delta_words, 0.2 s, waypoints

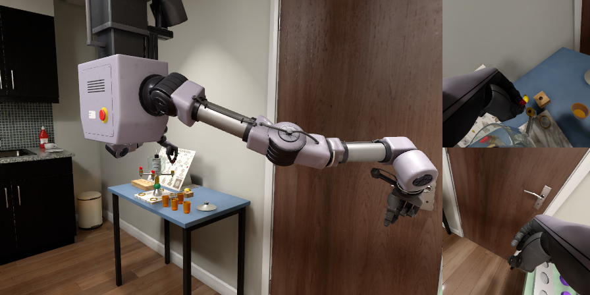R 506 321 804, -17 96 21, 67 -4 74, 19, tips 14 30 125, 22 64 125, 5 63 125, -11 40 66, -27 38 60. L -303 316 1728, 4 100 -3, -74 1 -67, 2, tips 15 -37 124, 21 -54 126, 5 -53 126, -12 -43 55, -28 -40 51. Base. Camera 557, 0 13 99, 100 -1 0

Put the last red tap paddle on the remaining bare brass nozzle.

R away 1 open 1t500500500i500500500m500500500r500500499l500500500 L down 17 tipaway 0 close 2t502483494i499509497m500509496r500501500l500501500 B500500500
